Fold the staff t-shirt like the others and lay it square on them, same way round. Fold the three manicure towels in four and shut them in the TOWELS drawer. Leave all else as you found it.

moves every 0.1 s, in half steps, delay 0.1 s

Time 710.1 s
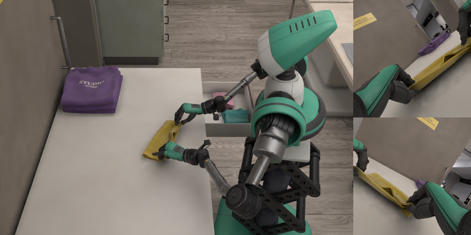C542 R504827603441580486419442508000t516538625i522552626m503550627r488546622l472548609e612791668 L488828552449581529571559461000t516465624i522452625m504451626r488453622l472413610e557778451

R513500495502506501500 L508500498500496500500
R512500497502504501500 L506500499
R510500498502502500500 L504500501
R504500499502502500500
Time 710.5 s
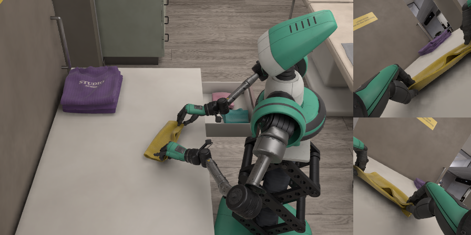C542 R507827602440579489420441510000t516538625i522552626m503550627r488546622l472548609e613793667 L490828552448581528572559463000t516465624i522452625m504451626r488453622l472413610e557778451

hold
hold
hold
R502498500t504537480i496477489m502490493r499503500l499503500 Lt504464482i497519490m501510493r499498500l500499500
R502496500t501515493i498496497m501506498r499511501l498511501 L502496500t501484493i499497500m500494498r499490501l500503500
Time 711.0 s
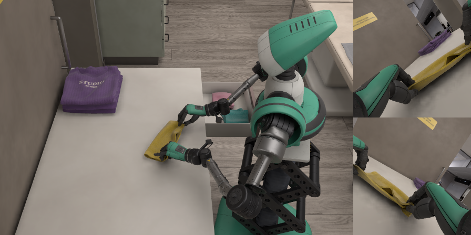C542 R508827602440580490420441511000t516538625i522552626m503550627r488546622l472548609e613793666 L490828552448581528572559463000t516465624i522452625m504451626r488453622l472413610e557778451

R502496501t499487500i499517500m501518500r499529502l499523501 Lt499509500i500479501m498476502r499474501l500506500
R502494501t499476501i499522500m501528501r500526500l501526500 L500496500t498519500i500473500m498475500r499472501
R502496500502502500500t500473501i499520499m501523499r501518499l502519499 L500496500t499523501i500475498m498481499r500484499l500501499
R500496500t499485500i500513499m501511499r501507498 Lt500514500i500487499m499491498r501492498l500501499
